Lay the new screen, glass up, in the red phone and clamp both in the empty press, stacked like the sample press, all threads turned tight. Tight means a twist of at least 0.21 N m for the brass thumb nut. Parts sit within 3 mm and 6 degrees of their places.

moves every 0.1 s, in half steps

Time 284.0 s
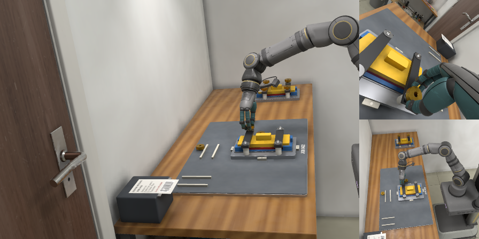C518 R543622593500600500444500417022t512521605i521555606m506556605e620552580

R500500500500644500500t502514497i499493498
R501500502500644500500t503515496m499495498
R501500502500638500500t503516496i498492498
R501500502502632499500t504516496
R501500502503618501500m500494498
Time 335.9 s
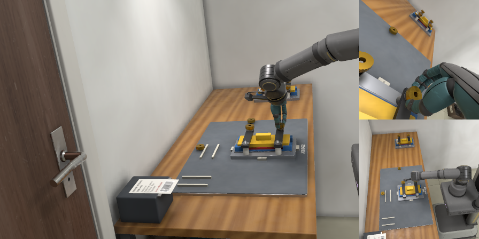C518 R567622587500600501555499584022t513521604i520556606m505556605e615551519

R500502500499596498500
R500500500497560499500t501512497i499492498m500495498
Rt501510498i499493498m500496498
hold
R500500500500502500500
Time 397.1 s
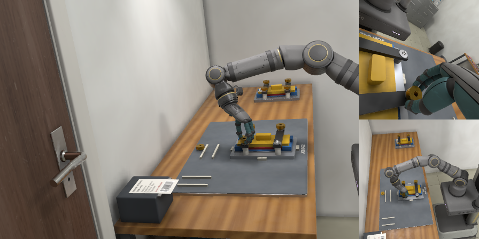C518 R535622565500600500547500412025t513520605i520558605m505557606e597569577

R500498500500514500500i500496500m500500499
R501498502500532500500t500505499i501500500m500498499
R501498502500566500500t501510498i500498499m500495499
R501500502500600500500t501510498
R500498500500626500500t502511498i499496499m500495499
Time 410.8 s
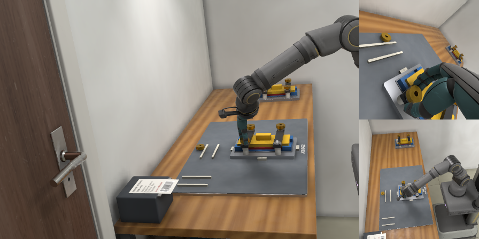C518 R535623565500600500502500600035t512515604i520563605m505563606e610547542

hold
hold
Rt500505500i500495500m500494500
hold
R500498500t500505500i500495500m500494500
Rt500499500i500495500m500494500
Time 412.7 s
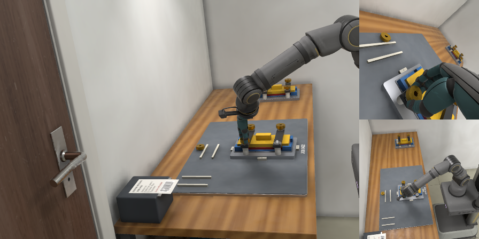C518 R535623565500600500503500600020t511522604i520555605m503554605e610547541

R500500500500526500500
R500500500500536500500
R500500500500544500500
R500500500500546500500
R500500500498548501500t507528489i497484494
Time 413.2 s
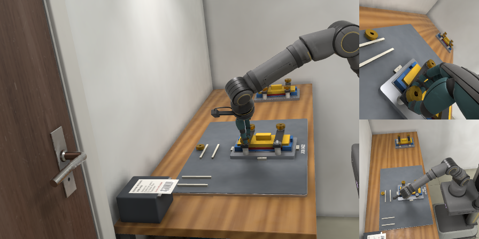C518 R535623565500600501524499597019t508522604i520555605m503554605e605550541

R500500500498548501500
R500500500500548500500
R502500499500548500500t510528489
R502500499500550500500
R502498499500550500500
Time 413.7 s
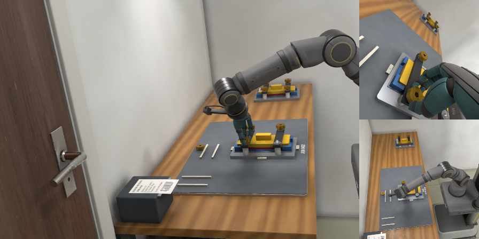C518 R534623565500600500556500583019t507522603i520554605m503555605e599555540

R502500499500550500500
R504500498500548500500
R504500498498548501500t513528489m501483492
R501498497498542501500
R501498497498530501500
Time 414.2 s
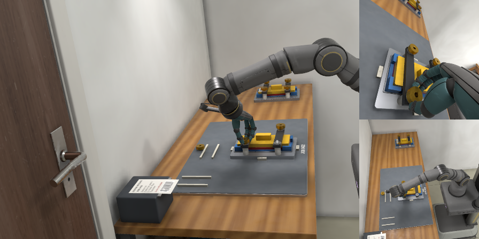C518 R535623565500600500576500565020t507522603i520554605m505555605e593561542

Rt514529488
R499500498500508500500
hold
Rt515529488
hold
Rt509517495i499491497m499490496
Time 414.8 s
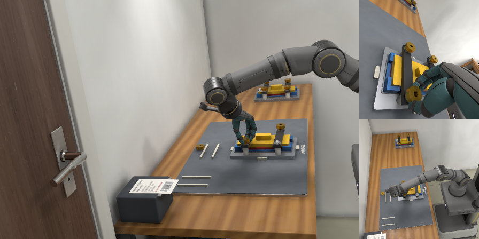C518 R535623565500600501581499559020t507522604i520555605m506555605e592562542

R498500501t500502500i500499500m500499500
Rt499499500i500501500m500501500
Rt500498500i499501500m500501500
Rt501498500i499501500m500501500
Rt501497500i499502500m500502500
Rt503493500i500508500m500508499
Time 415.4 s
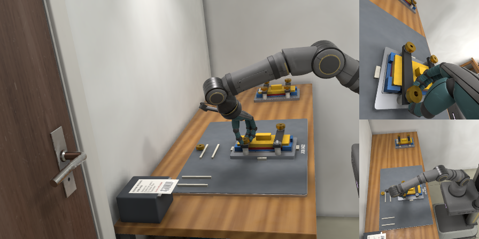C518 R535623565500600500581500559025t506520604i520557605m506558606e592562542

Rt504494501i500510500m499509499
R501498502t504496501i500506500m499506500
Rt503498501i500501500m499501500
Rt502500500m500499500
Rt502500500
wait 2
R499490503
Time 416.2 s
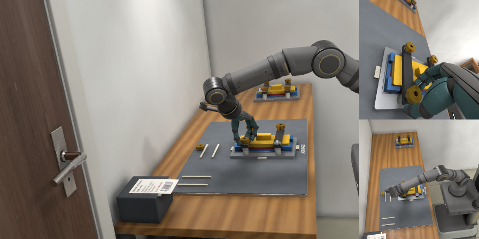C518 R535623565500600500581500559038t512514604i520565605m505565605e592562542

R499470503500498500500
R491456508500484500500
R476458519500462500500
R461474532500436500500
R450490541500418500500
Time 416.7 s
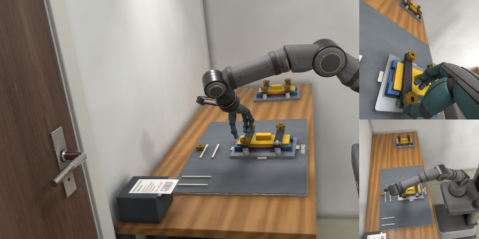C518 R532617567500600500571500570038t513514604i520565605m506565605e593561542

R443502546500406500500
R440508547500402500500
R439512550500398500500
R439514550500398500500
R438514548500398500500
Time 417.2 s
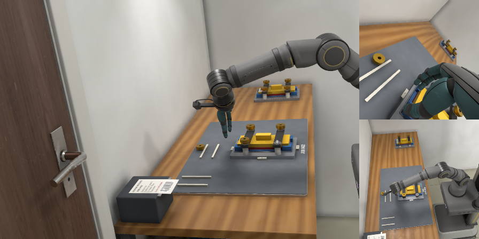C518 R521618576501600500515500599038t513514604i520565605m506565605e596558544

R438516548501398502500
R438514548501398502500
R440516547499398503500
R442514548499404503500
R447512544499412503500
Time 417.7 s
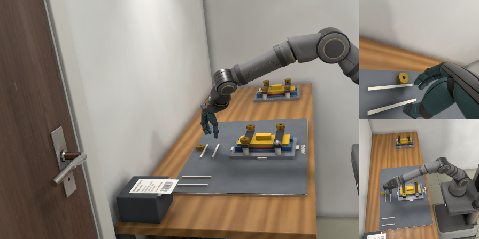C518 R509621585501600500450501587038t513514604i520565605m506565605e599555551

R456510539501426502500
R466508528501444502500
R477504518501464502500
R488504512499478503500
hold
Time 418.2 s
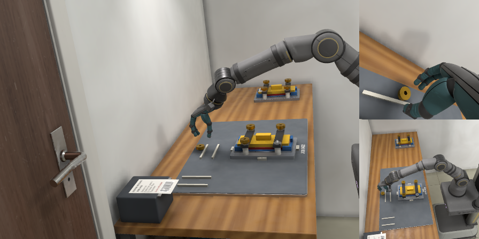C518 R502623590500600501422500563038t513514604i520565605m506565605e599557559

hold
hold
hold
R500504500t500498500i500502500m500502500
R500512500t500492500i500508500m500508500
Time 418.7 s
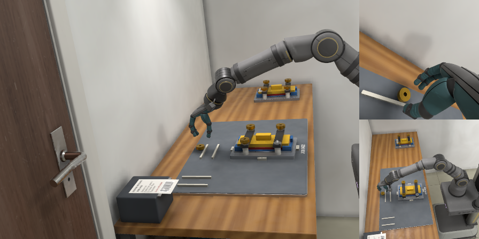C518 R502624590500600500421500561040t513513604i520566605m506566605e599557560

R500520500t500488500i500512500m500511500
R500526500
R500532500m500505500
R500536500499500498500
R501538502
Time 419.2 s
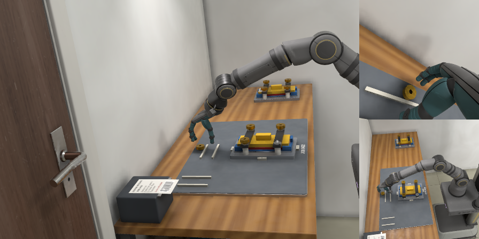C518 R502629590500600500421500561062t512502605i520577605m506576605e598558560

R501534502
R501528502
R500524500
R500518500
R500514500
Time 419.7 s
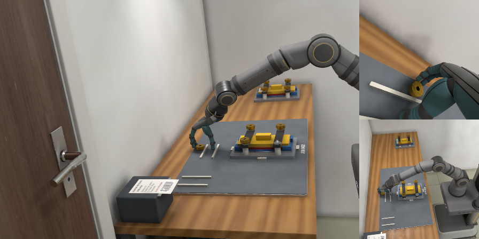C518 R502634590500600500421501561062t512502604i520577605m506576605e596560560

R501508502
hold
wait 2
Rt500503500i500498500m500497500
Rt500505500i500496500m500495500
Rt500505500i500496500
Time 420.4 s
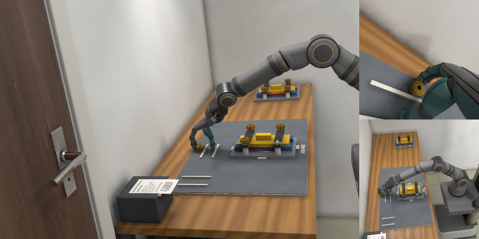C518 R502635590500600500421501561060t513503604i520576605m506575605e596560560

Rt500505500i500496500m500495500
Rt500505500i500496500m500495500
Ri500495500m500495500
Rt500504500i500495500m500500499
Rt500504500i500501500m500501500
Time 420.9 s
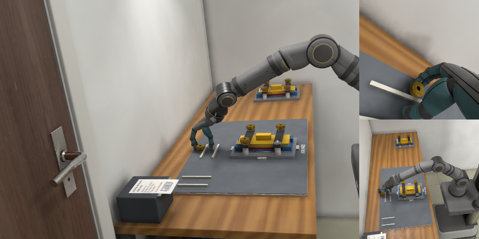C518 R502635590500600500421500561047t513510604i520570605m506570606e596560560

Rt500504500i500501500
Rt500504500
Rt500504500
Rt500504500
Rt500504500
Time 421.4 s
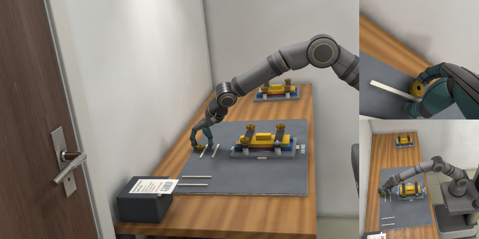C518 R502635590500600500421500561043t513515605i520571605m506571606e596560560

hold
Rt500503500
Rt500503500
Rt500503500
Rt500503500
Rt500503500
Rt500503500
Rt500503500
Rt500503500
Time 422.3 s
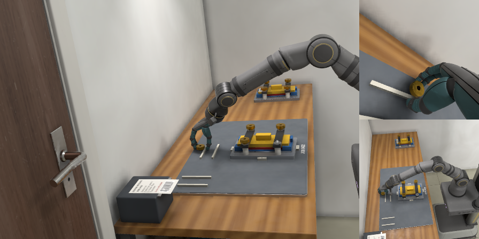C518 R502635590500600500421500561035t513523605i520571605m506571606e596560560

hold
Rt499503500
Rt500499500m500499500
Rt500503499i500498500m500497500
Rt501507497i500495500m500495499
Rt501512496i499493500m500493499
hold
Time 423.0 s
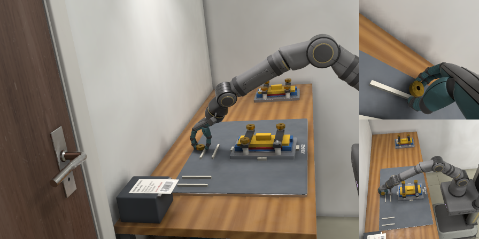C518 R502635590500600500421500561028t513528603i520569606m506569605e596560560

Rt501509497m499493498
Rt501507498i499494499m499494499
hold
hold
hold
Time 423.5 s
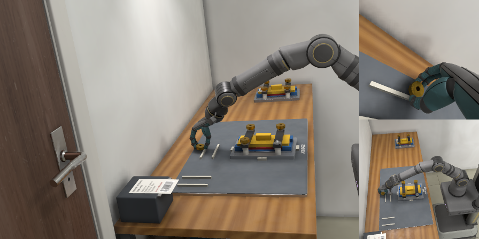C518 R502635590500600500421500561025t512530603i520569605m505568605e596560560

hold
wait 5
R503488501500500500500
R506472498500494500500
R518460492500476500500
R532456482500452500500t501507498i500494500m500494499
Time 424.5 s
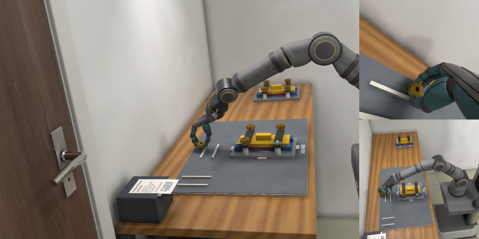C518 R502632590500600500419500559024t513531603i519568605m505567605e597559560

R546460476500428500500t501508498i500494500
R557462469500412500500
R561462465500402500500t501509497
R562460463500396500500t501510497m501494499e582492591
R564460462498394501500
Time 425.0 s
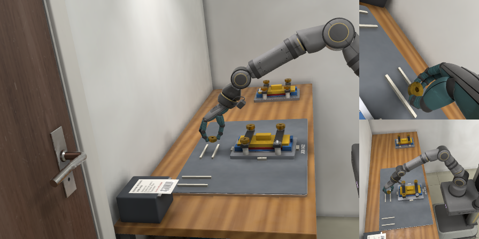C518 R514625583502600501400502501023t513531603i520567605m505566605e611552572

R565458464498394501500
R565458464497394503500
R565460464497394503500i499493499
R565464464496394502500
R565470464498394501500
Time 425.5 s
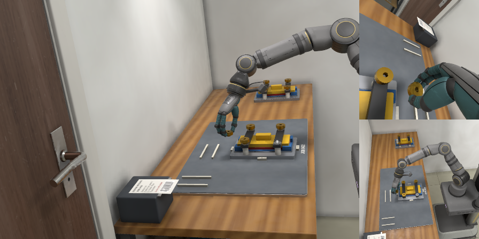C518 R526618576500600501422501437023t513531604i520567605m506566605e621556586

R566478465497392499500
R565488464497392499500
R566496465497392499500
R567500463499394498500
R567500463499394498500
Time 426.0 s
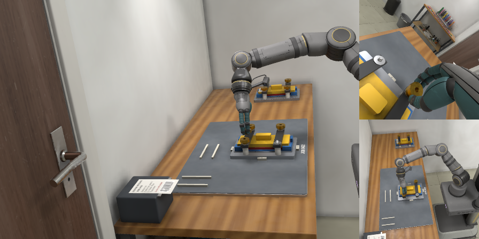C518 R539616569500600501482500402023t513531604i520567605m506566605e619563592

R567502463499394498500t501511496
R565502464499394498500e468526503
R565504464499396498500
R559506466499402498500
R555506470499414498500
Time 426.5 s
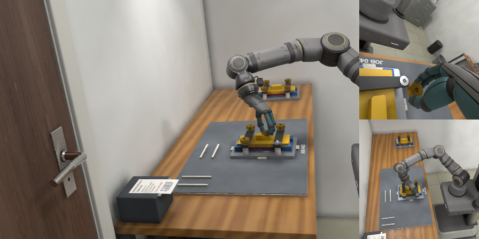C518 R551617562500600500548500412023t513531604i520567605m506566605e614567592

R541506478499434498500
R530508485499452498500
R518506490499472498500
R510506493500484500500
hold
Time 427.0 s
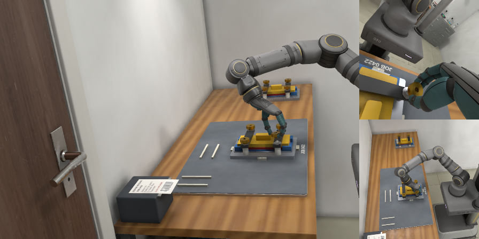C518 R556618559500600500570500429023t513531604i520567605m506566605e612568592

hold
hold
R500500500505500502500
R502500499509500507500
R504500498515500511500
R506500498517500514500
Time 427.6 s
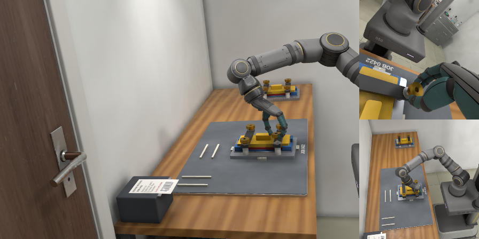C518 R556618559497600504571505429023t513531604i520567605m506566605e613566591

R503500497517500514500
R504500498515500511500
R502502499
R502504499506500504500
R500508500
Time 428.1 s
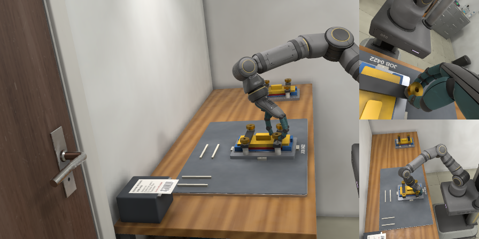C518 R557619559491599513570516430023t513531603i520567605m506566605e616562590

R500512500
R500514500t500512495i500494499
R500514500
hold
hold
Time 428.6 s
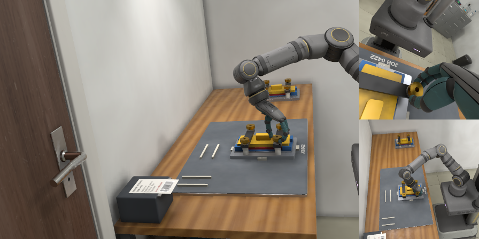C518 R557621559490599513570517430023t512531603i520567605m506566605e616563590

hold
R501502502500514500500
R502502504500528500500
R502502504500552500500
R502502504500570500500
